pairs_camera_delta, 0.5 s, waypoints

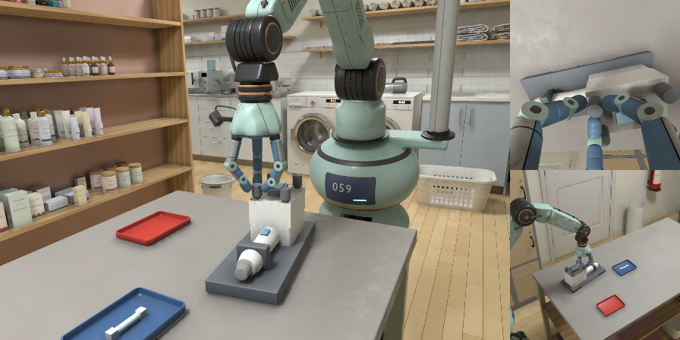R 4 25 715, 2 97 25, 89 -13 44, 21, tips 0 -19 146, 16 9 146, -16 9 146. Base. Camera 1145, -3 -97 -26

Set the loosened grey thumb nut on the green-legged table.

position x=+0 y=+0 z=+0 rotation rx=+1.1 ry=+64.4 rz=+16.8 grip=+7 thumb thumb_x=+0 thumb_y=-2 thumb_z=+1 index index_x=+4 index_y=+2 index_z=+1 middle middle_x=-3 middle_y=+2 middle_z=+1 | base forward=+0 left=+0 turn_left=+0.0
